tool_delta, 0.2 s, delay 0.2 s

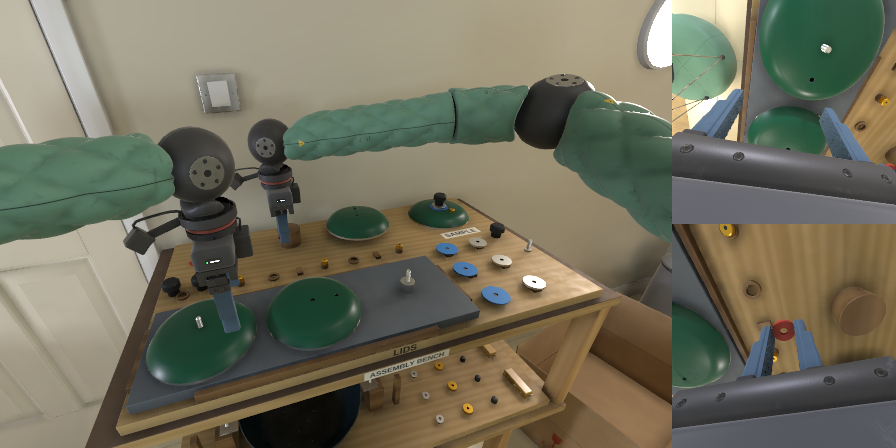R -134 347 608, 0 100 0, -27 -1 96, 24. L -171 313 356, 0 100 0, -28 0 96, 90. Base. Camera 455, -2 47 88, 100 4 0

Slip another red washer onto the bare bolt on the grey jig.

R424434493501500500495 L476525521500500500500 B500500500
